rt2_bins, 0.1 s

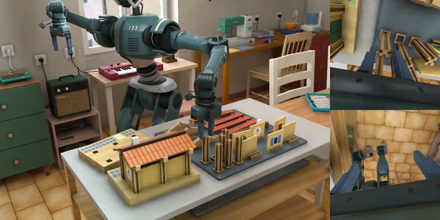R 350 -225 355, 0 0 -100, 0 -100 0, 110. L 366 653 133, 0 0 -100, -95 31 0, 33. Base. Camera 1359 1296 718, -71 -60 -38, -63 77 -4

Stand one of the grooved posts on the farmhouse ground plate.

0 128 128 128 128 128 128 0 128 128 121 128 128 128 177 128 128 128
